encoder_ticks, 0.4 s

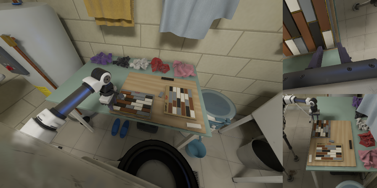R joints -110 89 82 125 86 97 71, 505 294 833, 1 0 -100, -100 -8 0, 39. Torso joints 532. Base. Camera 244 24 1321, 62 20 -76, 31 -95 0
795,3059,2983,3465,3032,3149,2851,39,532,0,0,2048

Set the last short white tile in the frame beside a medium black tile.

821,3142,2918,3456,2927,3156,2818,101,532,0,0,2048
